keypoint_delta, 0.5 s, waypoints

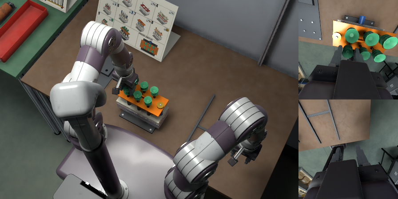R 296 1328 450, -1 100 -1, 86 0 -51, 46. L -133 1349 751, 0 100 -1, 86 0 -51, 38. Base. Camera 1573, -3 89 46, 100 3 0

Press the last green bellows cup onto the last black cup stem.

R500500499 L441453523499500499499500499
